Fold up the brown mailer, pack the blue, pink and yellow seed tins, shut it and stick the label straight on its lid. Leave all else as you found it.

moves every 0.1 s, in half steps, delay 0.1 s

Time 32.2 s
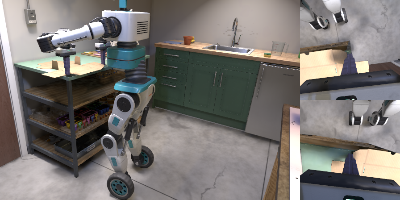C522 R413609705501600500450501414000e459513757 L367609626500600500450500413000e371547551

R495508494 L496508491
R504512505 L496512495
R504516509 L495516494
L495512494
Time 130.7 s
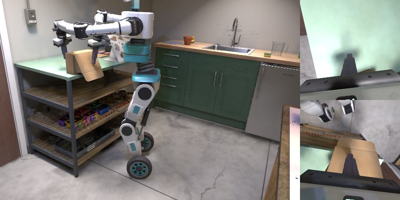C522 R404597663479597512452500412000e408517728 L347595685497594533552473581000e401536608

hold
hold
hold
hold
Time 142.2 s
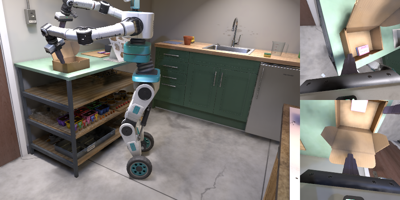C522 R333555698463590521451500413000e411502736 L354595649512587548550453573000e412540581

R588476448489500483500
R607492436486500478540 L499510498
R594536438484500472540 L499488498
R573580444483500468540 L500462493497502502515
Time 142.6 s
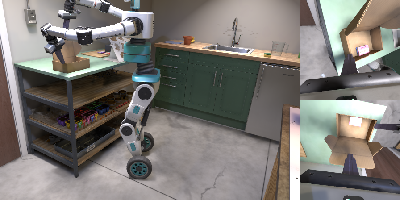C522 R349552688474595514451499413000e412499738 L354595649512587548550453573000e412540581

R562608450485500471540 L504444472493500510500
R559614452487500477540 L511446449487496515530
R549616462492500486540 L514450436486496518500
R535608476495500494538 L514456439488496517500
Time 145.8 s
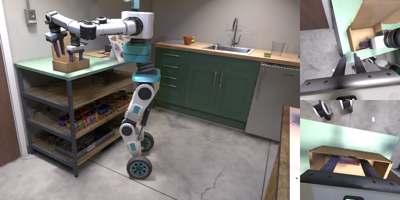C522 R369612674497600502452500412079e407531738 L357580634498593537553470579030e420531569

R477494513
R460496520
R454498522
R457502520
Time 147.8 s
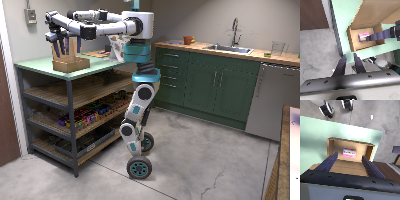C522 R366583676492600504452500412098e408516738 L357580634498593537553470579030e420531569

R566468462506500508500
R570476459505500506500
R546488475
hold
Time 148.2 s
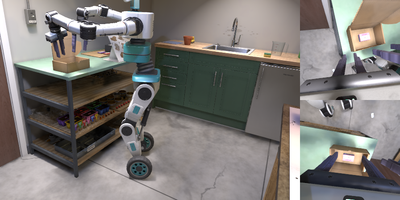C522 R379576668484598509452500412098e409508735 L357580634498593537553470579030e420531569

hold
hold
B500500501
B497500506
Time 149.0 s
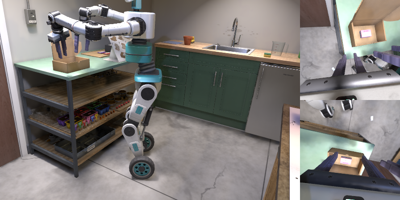C522 R385576661485599508457500410098e410507731 L364580626496593536549470582030e428531565

R502500499 L502500499 B473499557
B469498564
R502500496 L503500498 B466498570
B465498574
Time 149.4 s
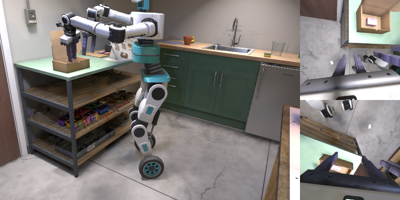C522 R403576642484599505474500403098e415507716 L388580604489593535533470589030e460531556

B464497577
B463497579
B463497578
B464498575
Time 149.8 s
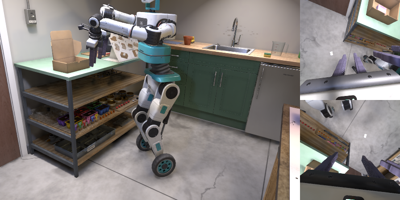C522 R430576622483599501497500400098e425507697 L425580582481593532511470595030e506532553

B466498571
R498500501 B469498565
B473498558
B477499550
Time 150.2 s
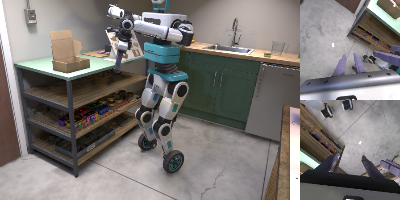C522 R458576611483598497518501402098e438507683 L462580571475593527491470595030e548532559

L497500500 B481499540
R497500500 L497500500 B486500529
B491500518
L496502501 B497500508
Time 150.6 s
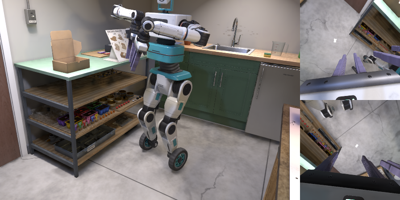C522 R474576608483598495529500404098e446507676 L482579568472593524481470593030e571532567

R498502501 L496502501 B504500507
B513500514
B522500525
L502502496 B530501535
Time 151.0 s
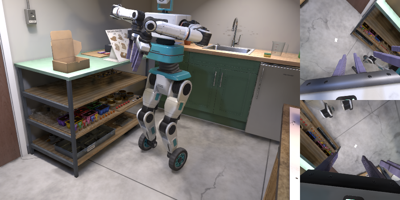C522 R474576604483598494532500405098e445507672 L483579565471593523478470593030e574532567

R500500497 B538502544
R500500497 B545502553
B551503561
L502502499 B556504567
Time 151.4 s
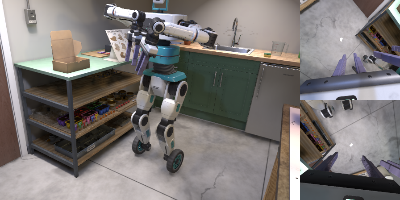C522 R477576582485598492545500411098e439507648 L491580545468593518464470589030e580531561

B561504572
B565504576
R502500499 B567505578
B568505579
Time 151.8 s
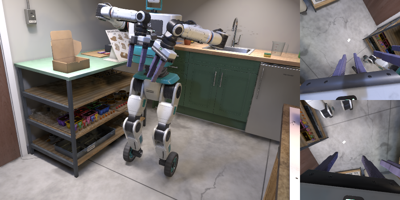C522 R486576550487599489564500423098e435507608 L509580516465593511446470579030e592532552

B567505579
B566505578
B563505575
B560504571
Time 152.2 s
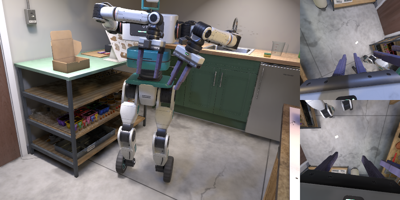C522 R504576518490599486580500440098e440507562 L534580491463593502429470563030e606532546

B555503565
B549503558
B542502550
B535501541
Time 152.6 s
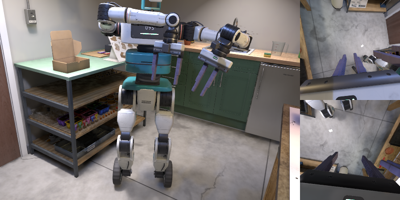C522 R523576497492599485590500457098e454507526 L558580476463593496418470549030e619532543

R498500501 L498498501 B527501532
B519500522
L498498501 B510500512
R497498502 L497498500
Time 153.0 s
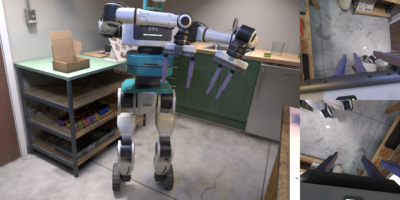C522 R534576488494599484594500465098e463507509 L570580470464593492414470541030e625532542

hold
hold
hold
hold
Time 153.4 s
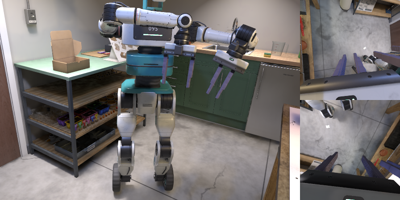C522 R533576488494598484594500465098e463507508 L570580470464593492414470541030e626531542

R500502500 L500502500
R500506500e500506500 L500506500e500506500
R500514500e500514500 L500514500e500514500
R500522500e500522500 L500522500e500522500
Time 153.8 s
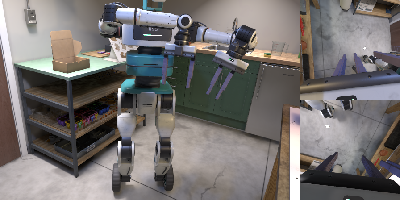C522 R533577488494598484594500465098e463508508 L570581470464593492414470541030e626532542

R500528500e500530500 L500528500e500530500
R500534500e500536500 L500534500e500536500
R500540500e500540500 L500540500e500540500
R500548500e500544500 L500548500e500542500
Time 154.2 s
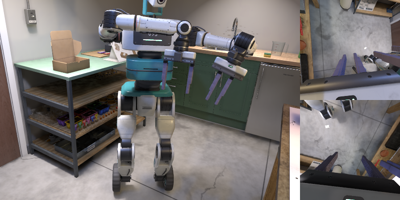C522 R533584488494598484594500465098e463514508 L570587470464593492414470541030e626538542

R500554500e500548500 L500554500e501548502
R500552500e500548500 L500552500e500548500
R500548500e500546500 L500548500e500546500
R500544500e500544500 L500542500e500544500
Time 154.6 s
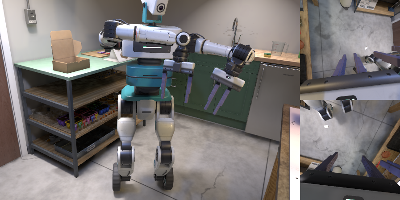C522 R533595488494599484594500465098e463524507 L570599470464593492414470541030e626548542

R500540500e500542500 L500540500e500542500
R500540500e500542500 L500542500e500542500
R500544500e500544500 L500542500e500542500
R500544500e500544500 L500544500e500544500
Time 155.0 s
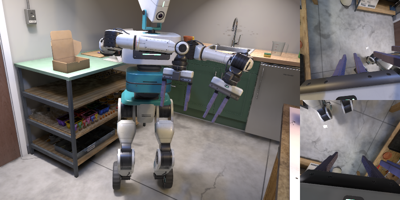C522 R533605488494598484594500465098e463534507 L570608470464593492414470541030e626558542

R500544500e500544500 L500544500e500544500
R500542500e500542500 L500542500e500544500
R500542500e500542500 L500542500e500542500
R500542500e500542500 L500542500e500542500
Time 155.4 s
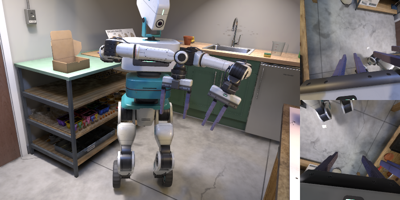C522 R533614488494598484594500465098e463543507 L570617470464593492414470541030e626567542

R500540500e500542500 L500540500e500542500
R500542500e500542500 L500542500e500542500
R500542500e500542500 L500542500e500542500
R500544500e500542500 L500542500e500542500
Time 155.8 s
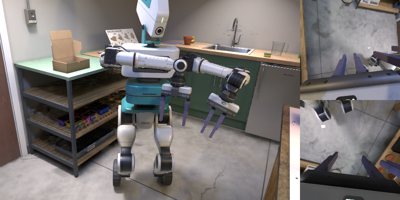C522 R533623488494598484594500465098e463552507 L570627470464593492414470541030e626576542

R500540500e500540500 L500540500e500540500
R498538501e500540500 L500538500e500540500
R500540500e500542500 L500542500e500542500
R500542500e500542500 L500544500e500542500
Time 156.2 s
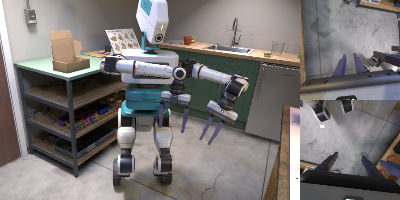C522 R533632488494598484594500465098e463561507 L570636470464593492414470541030e626585542

R500544500e500542500 L500544500e500542500
R500544500e500542500 L500542500e500542500
R500540500e500542500 L500540500e500542500
R500538500e500542500 L500538500e500542500
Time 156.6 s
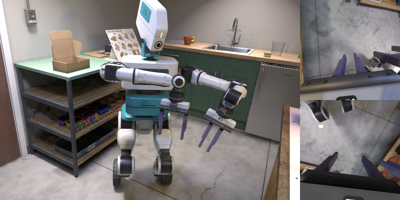C522 R533642488494598484594500465098e463571507 L570645470464593492414470541030e626595542

R500540500e500542500 L500540500e500542500
R500542500e500540500 L500542500e500540500
R500540500e500540500 L500540500e500540500
R500542500e500542500 L500542500e500542500
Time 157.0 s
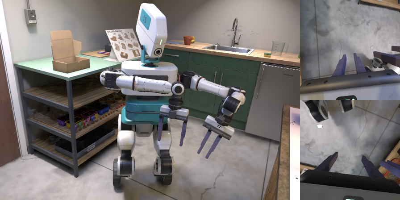C522 R533650488494598484594500465098e463580507 L570654470464593492414470541030e626604542

R500542500e500542500 L500542500e500542500
R500540500e500540500 L500540500e500540500
R500536500e500538500 L500536500e500538500
R500530500e501534502 L500530500e499534498
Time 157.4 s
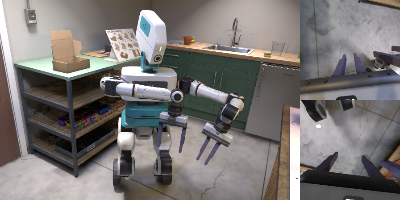C522 R533659488494598484594500465098e463589507 L570663470464593492414470541030e626613542

R500522500e501526502 L500522500e499528498
R500514500e500516500 L500514500e502518499
Re500508500
hold
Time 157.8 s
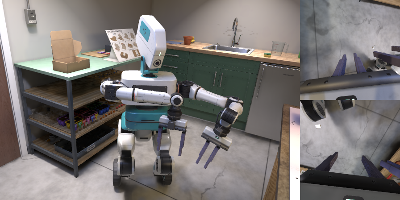C522 R533663488494599484594500465098e463594508 L570667470464593492414470541030e626619542

hold
R455536504512504506500
R411572505521510511500
R394588506525510513500
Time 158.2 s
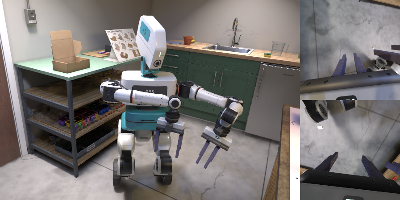C522 R527668489490599490593505463098e461596507 L570667470464593492414470541030e626619542

R395584507524510512503
R395584505523508510500
R397584501520506510500
R400586498516504505500
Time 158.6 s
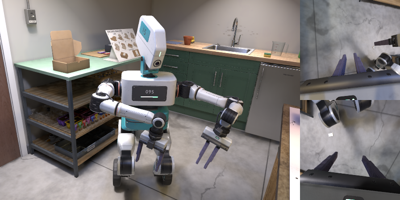C522 R504687489482598508589519459101e446607503 L570667470464593492414470541030e626619542

R402586494512502503500
R404588490507498500500
R407588488502496496500
R407590488498492491500
